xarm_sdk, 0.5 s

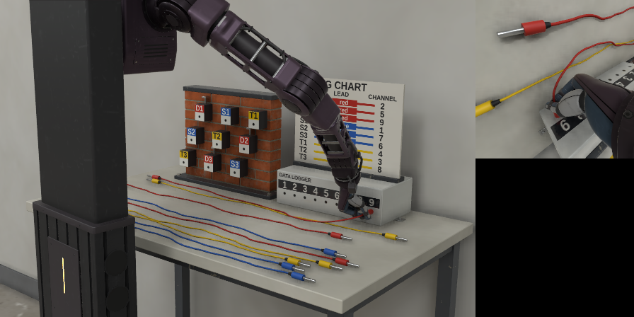R 521 -336 33, 68 -43 -59, -9 76 -65, 0, tips 18 39 103, 14 44 106, 5 38 53, -8 36 47, -18 35 43. Base. Camera -913 -1335 561, 68 70 -22, 72 -70 0
arm.set_servo_cartesian([521.2, -335.8, 32.9, -132.5, 28.6, -145.8])
arm.set_gripper_position(0)
arm.move_thumb(17.9, 38.6, 103.5)
arm.move_index(14.2, 43.7, 105.5)
arm.move_middle(5.4, 38.2, 53.0)
arm.move_ring(-8.1, 35.9, 47.2)
arm.move_little(-18.5, 34.8, 42.9)
base.move(0.0, 0.0, 0.0)

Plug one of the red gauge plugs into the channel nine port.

arm.set_servo_cartesian([519.2, -336.2, 33.0, -132.3, 29.5, -145.7])
arm.move_thumb(13.1, 28.3, 103.9)
arm.move_index(13.3, 50.2, 105.1)
arm.move_middle(5.4, 37.1, 59.2)
arm.move_ring(-8.1, 33.8, 52.2)
arm.move_little(-18.0, 33.3, 47.5)
base.move(0.3, 0.0, 0.1)
